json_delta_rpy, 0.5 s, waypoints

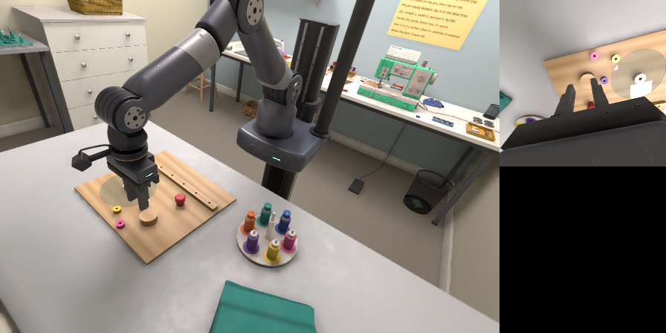R 635 -47 104, -1 0 -100, -5 -100 0, 32. Base. Camera 889 354 546, -72 -37 -58, -54 83 14

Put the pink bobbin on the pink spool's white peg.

{"arm": {"position": {"x": 31.8, "y": -40.2, "z": -50.1}, "rotation": {"roll": -0.3, "pitch": 0.0, "yaw": -4.6}}, "base": {"forward": 0.0, "left": -0.1, "turn_left": 0.0}}
